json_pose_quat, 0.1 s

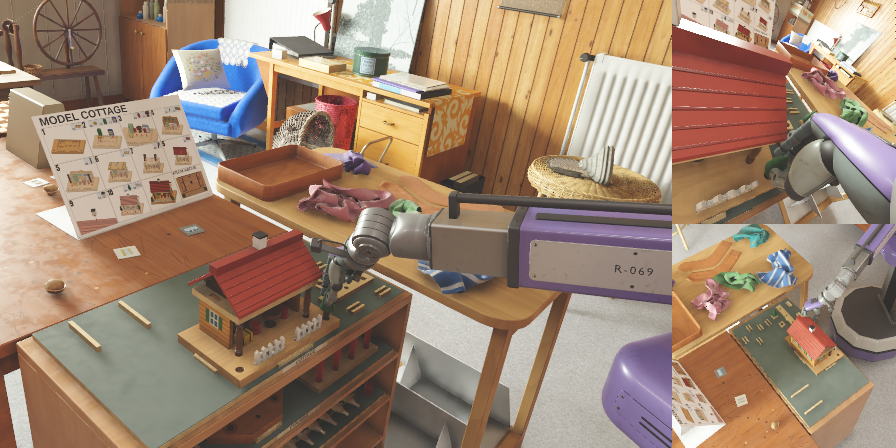R 608 365 85, 6 16 -98, 93 -36 0, 15, tips 15 32 122, 24 61 122, 6 63 123, -8 28 64, -16 31 56. Base. Camera -225 813 692, 80 -42 -43, -42 -90 10
{"arm": {"position": [0.608, 0.365, 0.085], "rotation": [0.049, -0.820, -0.566, -0.072], "gripper": 0.015, "thumb": [0.015, 0.032, 0.122], "index": [0.024, 0.061, 0.122], "middle": [0.006, 0.063, 0.123], "ring": [-0.008, 0.028, 0.064], "little": [-0.016, 0.031, 0.056]}, "base": [0.000, 0.000, 0.000]}

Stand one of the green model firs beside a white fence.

{"arm": {"position": [0.607, 0.365, 0.082], "rotation": [0.041, -0.820, -0.566, -0.068], "gripper": 0.001, "thumb": [0.016, 0.049, 0.116], "index": [0.023, 0.054, 0.121], "middle": [0.006, 0.053, 0.119], "ring": [-0.008, 0.028, 0.062], "little": [-0.016, 0.030, 0.058]}}
